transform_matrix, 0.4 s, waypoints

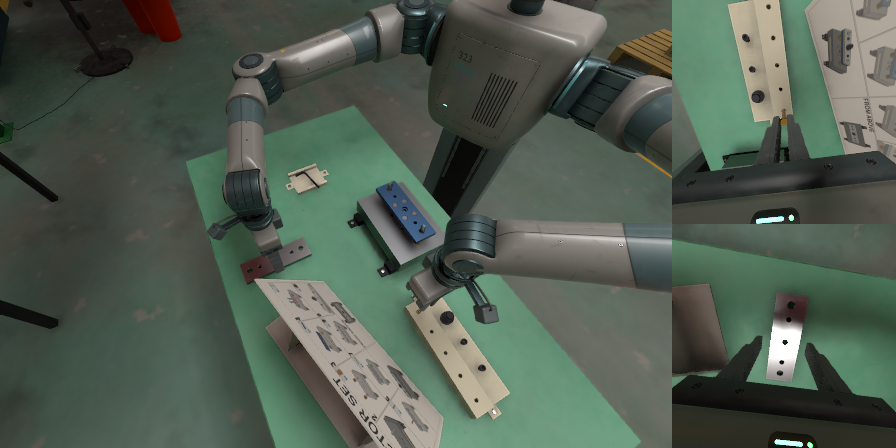R 701 -170 49, 0 0 -100, -35 -94 0, 78. L 569 192 110, 0 0 -100, 94 -35 0, 12. Base. Camera 843 190 741, -39 -37 -84, -67 74 -1
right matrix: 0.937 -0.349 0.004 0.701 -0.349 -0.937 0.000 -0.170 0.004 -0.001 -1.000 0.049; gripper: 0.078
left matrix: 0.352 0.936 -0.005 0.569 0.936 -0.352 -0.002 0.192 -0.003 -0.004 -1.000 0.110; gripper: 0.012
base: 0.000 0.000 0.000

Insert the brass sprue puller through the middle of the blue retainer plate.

left matrix: 0.356 0.934 -0.002 0.500 0.934 -0.356 -0.002 0.119 -0.002 -0.001 -1.000 0.226; gripper: 0.000
